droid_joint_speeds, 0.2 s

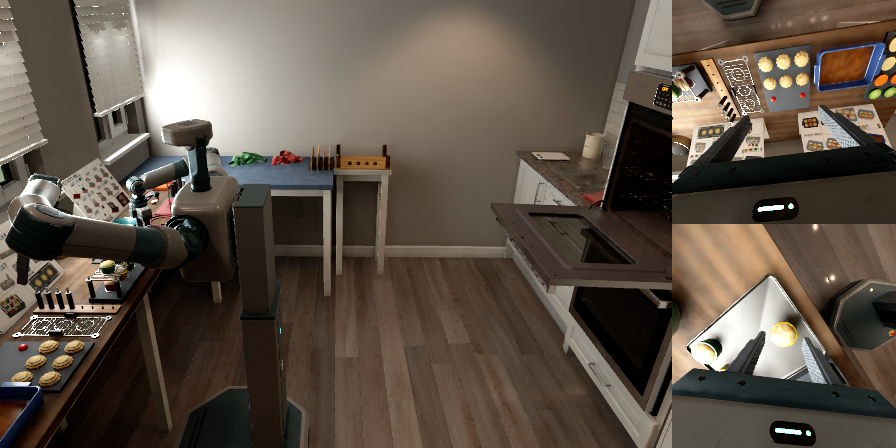R joints 89 79 -101 116 84 -79 -7, 470 -483 71, 1 0 -100, -69 72 0, 68. L joints 146 55 -120 132 -74 77 -110, 479 270 356, 33 -1 -94, 1 100 0, 126. Torso joints 748. Base. Camera -367 1487 1057, -1 -91 -42, -100 1 1

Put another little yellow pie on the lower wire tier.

[-0.21, -0.09, -0.07, -0.12, -0.11, 0.21, -0.04, 0.47, 0.00, 0.00, 0.00, 0.00, 0.00, 0.00, 0.00, 0.01, 0.000, 0.000, 0.000, 0.00]
